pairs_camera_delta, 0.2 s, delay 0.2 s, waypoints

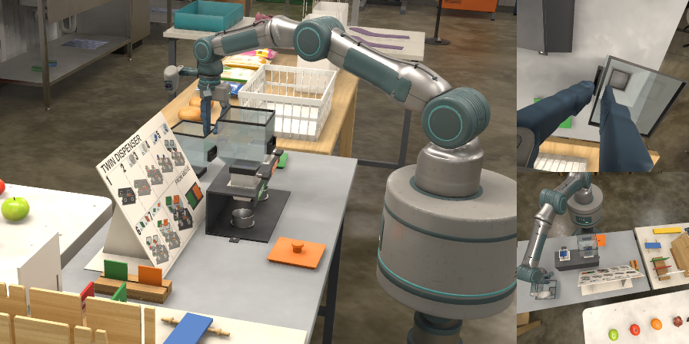R -148 -124 2221, -4 92 38, -95 -16 27, 16. Base. Camera 888, 4 -92 -38

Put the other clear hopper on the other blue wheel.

position x=+4 y=+31 z=+11 rotation rx=+0.0 ry=-0.5 rz=+0.0 | base forward=+1 left=-1 turn_left=+0.0
